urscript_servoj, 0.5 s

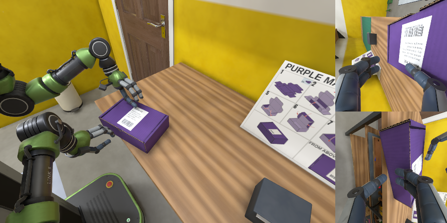R joints -74 -31 127 -12 -90 62, 276 -17 870, 78 16 -60, 59 12 80, 17, tips 0 -18 145, 12 17 147, -12 16 147. L joints -10 -7 121 18 -106 -63, 436 11 954, 16 -84 -52, -10 51 -85, 56, tips 0 41 146, 12 -32 146, -12 -33 147. Torso joints 661. Base. Camera 247 -448 1371, 42 56 -71, 78 -63 -3
servoj([-1.2898, -0.5367, 2.2161, -0.2097, -1.5694, 1.0813]) # right
rq_move(220) # right
set_thumb([0.000, -0.018, 0.145]) # right
set_index([0.012, 0.017, 0.147]) # right
set_middle([-0.012, 0.016, 0.147]) # right
servoj([-0.1799, -0.1174, 2.1162, 0.3170, -1.8550, -1.0966]) # left
rq_move(142) # left
set_thumb([0.000, 0.041, 0.146]) # left
set_index([0.012, -0.032, 0.146]) # left
set_middle([-0.012, -0.033, 0.147]) # left
set_torso([0.661])
set_base([0.000, 0.000, 0.0000])

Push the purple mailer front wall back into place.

servoj([-1.3336, -0.4392, 2.1594, -0.1945, -1.6208, 1.0997]) # right
set_thumb([0.000, -0.017, 0.145]) # right
set_middle([-0.012, 0.017, 0.147]) # right
servoj([0.0270, -0.1878, 2.2051, 0.3813, -1.8741, -1.1411]) # left
rq_move(154) # left
set_thumb([0.000, 0.034, 0.146]) # left
set_index([0.012, -0.033, 0.146]) # left
set_base([0.000, 0.000, -0.0002])
